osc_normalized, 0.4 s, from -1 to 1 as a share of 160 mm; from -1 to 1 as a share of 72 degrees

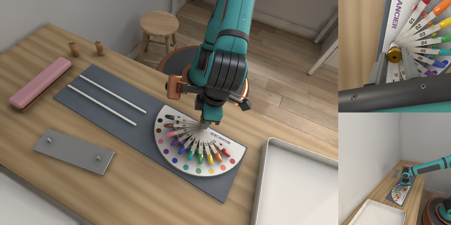R 588 -15 78, 0 0 -100, 99 12 0, 27. Camera 959 -97 653, -55 -5 -84, -20 98 7

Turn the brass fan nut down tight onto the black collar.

[0.000, 0.001, 0.000, -0.003, -0.002, -0.365, 0.70]
